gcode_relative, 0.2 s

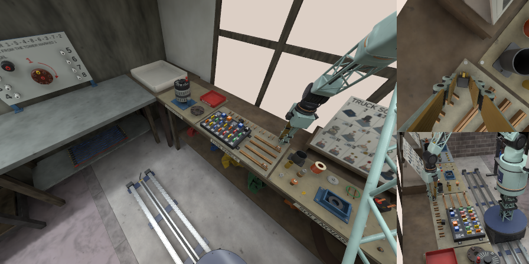R 819 282 19, 0 0 -100, -87 -50 0, 35. Base. Camera 35 266 711, 47 48 -74, 71 -70 0

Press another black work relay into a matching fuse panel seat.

G91 G1 X0.0 Y0.0 Z0.0 A0.0 B0.0 C0.0 S41.5
